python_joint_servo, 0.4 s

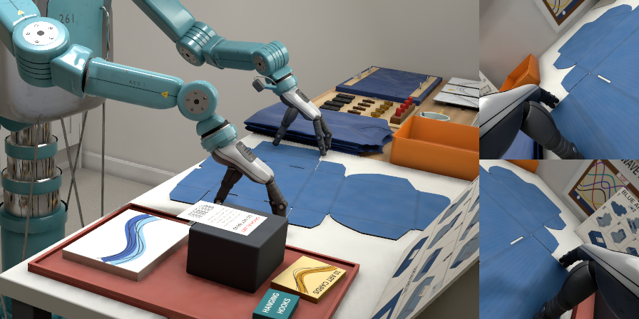R joints 66 22 -59 49 47 -49 17, 679 -226 816, -3 0 -100, 99 14 -3, 96, tips 16 -12 123, 21 106 124, 4 104 126. L joints 47 25 -39 77 19 -69 39, 615 234 816, -2 0 -100, -99 -14 2, 96, tips 15 12 123, 21 -106 124, 4 -104 126. Torso joints 302. Base. Camera 1074 -1217 1281, -37 87 -32, 90 42 9
right.servo_j([1.149, 0.382, -1.038, 0.847, 0.829, -0.848, 0.293])
right.gripper.move(0.096)
right.move_thumb(0.016, -0.012, 0.123)
right.move_index(0.021, 0.106, 0.124)
right.move_middle(0.004, 0.104, 0.126)
left.servo_j([0.817, 0.431, -0.681, 1.352, 0.340, -1.205, 0.676])
left.gripper.move(0.096)
left.move_thumb(0.015, 0.012, 0.123)
left.move_index(0.021, -0.106, 0.124)
left.move_middle(0.004, -0.104, 0.126)
torso.move(0.302)
base.move(0.000, 0.000, 0.000)

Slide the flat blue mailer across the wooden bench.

right.servo_j([1.154, 0.373, -1.037, 0.827, 0.838, -0.848, 0.280])
right.move_middle(0.004, 0.105, 0.126)
left.servo_j([0.822, 0.427, -0.681, 1.340, 0.345, -1.206, 0.671])
left.move_middle(0.004, -0.105, 0.126)
base.move(0.003, 0.000, 0.000)
